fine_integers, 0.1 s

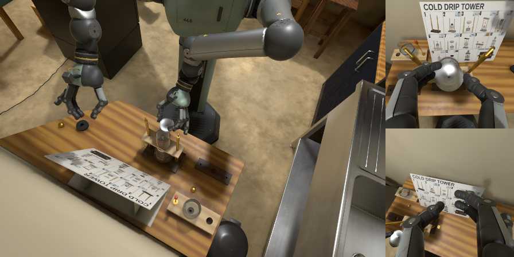R 591 -298 441, 67 0 -74, 1 -100 1, 19, tips 0 -20 144, 23 18 146, 0 18 146, -23 102 129. L 494 -73 276, 67 -27 -69, -41 -91 -3, 52, tips 0 34 145, 23 -24 145, 0 -36 147, -23 -78 145. Base. Camera 900 13 1039, -46 2 -89, -13 99 9
59135,-29848,44106,29285,215,11309,1948,0,-1968,14444,2303,1827,14620,0,1750,14618,-2303,10218,12915,49364,-7322,27608,27053,-5980,11695,5221,0,3425,14474,2303,-2400,14506,0,-3566,14705,-2303,-7757,14512,0,0,0

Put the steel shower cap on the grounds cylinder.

59152,-29846,44094,29284,217,11306,1963,0,-1985,14441,2303,1838,14615,0,1761,14612,-2303,10225,12910,50706,-7765,27583,27052,-5963,11696,3729,0,2729,14376,2303,-2500,14506,0,-2316,14501,-2303,-7767,14504,4,2,5
